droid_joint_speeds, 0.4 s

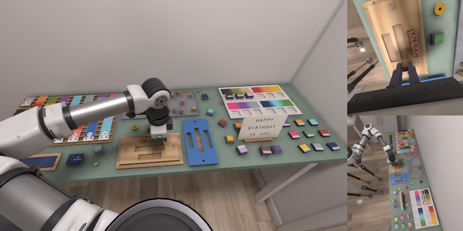R joints -60 98 88 134 83 86 24, 582 -42 69, 1 0 -100, 99 -13 0, 16. Torso joints 581. Base. Head -13 48. Camera 247 -17 571, 65 -15 -74, -22 -98 0

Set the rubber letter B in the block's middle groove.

[0.01, -0.08, 0.11, 0.01, 0.13, -0.02, -0.02, 0.92, -0.001, 0.000, 0.000, 0.000, 0.00, 0.00]
